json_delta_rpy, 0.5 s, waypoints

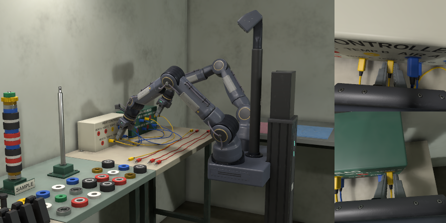R 664 -268 102, 50 -1 -86, -1 -100 0, 13. L 666 175 45, 50 0 -86, 0 -100 0, 13. Base. Camera -506 1948 526, 44 -88 -16, -90 -45 0

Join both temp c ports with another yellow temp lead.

{"right": {"position": {"x": -0.8, "y": 0.2, "z": 1.4}, "rotation": {"roll": -0.2, "pitch": 0.6, "yaw": 0.5}, "grip": 0.25}, "left": {"position": {"x": -2.7, "y": 0.2, "z": 1.1}, "rotation": {"roll": -0.2, "pitch": 0.1, "yaw": -0.3}, "grip": 0.25}, "base": {"forward": -0.5, "left": 0.1, "turn_left": 0.0}}
